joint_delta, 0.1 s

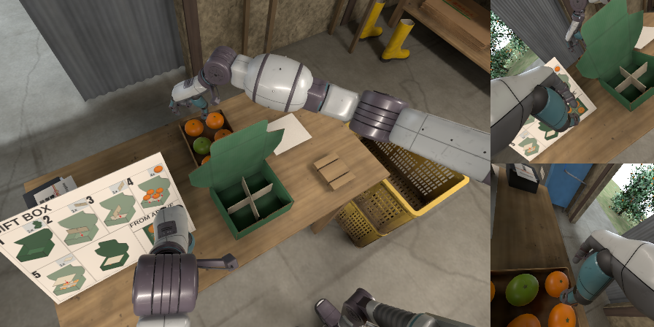R joints 76 10 -54 49 55 -56 -13, 937 13 112, 2 -4 -100, 76 65 -1, 47, tips 22 12 153, 21 104 155, 8 54 93. L joints 28 57 -11 130 54 -78 20, 554 295 241, 1 -1 -100, -93 36 -1, 14, tips 22 -41 153, 30 -75 154, 6 -75 155. Torso joints 537. Base. Camera 353 322 910, 34 -35 -87, -66 -75 5

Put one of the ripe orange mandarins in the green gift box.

R494500500498498507498501t500500500i500500500m500500501 L500500500500500500500501t500500500i500500500m500500501
